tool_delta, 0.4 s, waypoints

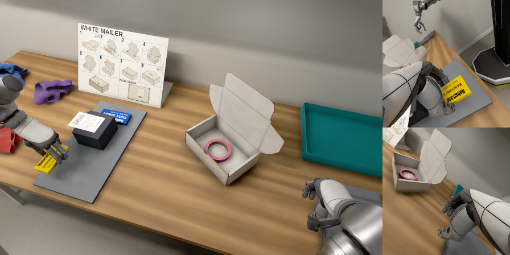R 337 601 253, 2 100 8, 20 -9 98, 40, tips 14 23 134, 25 79 135, 7 79 135, -11 43 71. L -450 673 441, 0 100 0, -97 0 26, 49, tips 13 -16 134, 26 -81 136, 7 -82 136, -11 -45 61. Base. Camera 754, 2 76 65, 100 -3 0

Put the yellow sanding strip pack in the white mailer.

R500500500500500500499t500500500i500500500m500500500r500500500 L492481475500500496484t502471494i498515497m500513496r500498500 B500500500
